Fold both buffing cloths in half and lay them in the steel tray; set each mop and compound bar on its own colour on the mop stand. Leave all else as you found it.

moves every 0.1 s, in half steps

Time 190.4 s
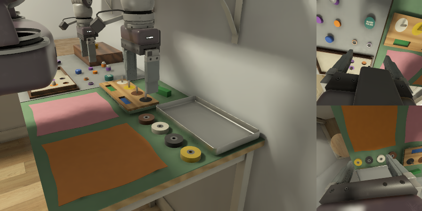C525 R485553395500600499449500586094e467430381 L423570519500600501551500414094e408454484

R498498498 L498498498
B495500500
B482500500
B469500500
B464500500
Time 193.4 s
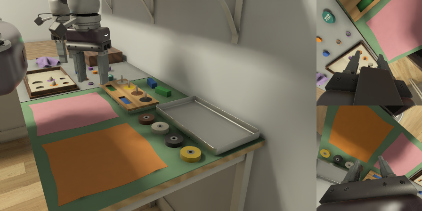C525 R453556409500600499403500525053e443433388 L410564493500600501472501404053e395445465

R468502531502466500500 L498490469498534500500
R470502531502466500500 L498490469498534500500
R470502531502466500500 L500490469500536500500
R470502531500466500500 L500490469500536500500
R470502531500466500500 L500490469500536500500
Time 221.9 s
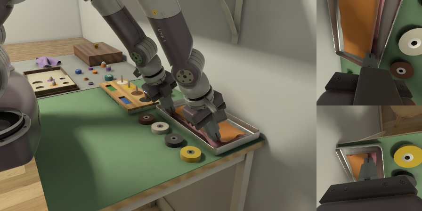C525 R533593401536591521422542454002e476484372 L506594445536591521422542453002e439491431

L498496502
R498496500
hold
R496496499 L496494497
R491484496 L491478494
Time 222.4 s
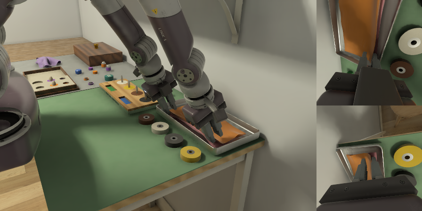C525 R533593400536591521422542454017e476483372 L506593445536591521422542453017e438490431

R483466491 L484458489
R477444481 L476438477500498500500
R473430471 L474428463496494499500
R478442445496500509500 L489448449490484498500
R489464419490500519500 L505476442484474499540
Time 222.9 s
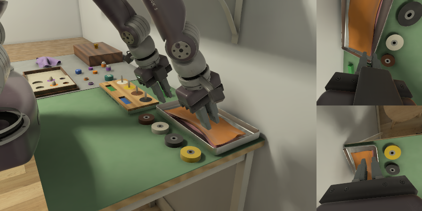C525 R528578391532592520420538453017e470470367 L502579436536591520427540445017e431479427

R500484402485500524500 L516494434480468498540
R503492399485500524540 L519500430478466496538
R503492397485500524540 L518498428479468494500
R503490399485500524540 L515498430481468494500
R502490401483500523538 L517498430480468496500
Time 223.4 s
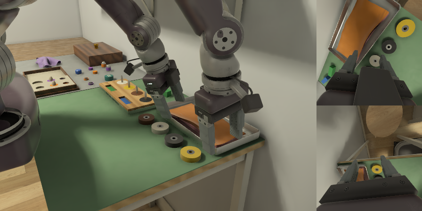C525 R529575364511599508415514450080e474468355 L508579417534593513450530419066e434482419

R503490407486500522500 L519498430478468496500
R503492427489500516500 L519500430478468496500
R501494451492500511500 L519500432481468494500
R499496475495500507500 L518502434481470494500
L516510436479470494500
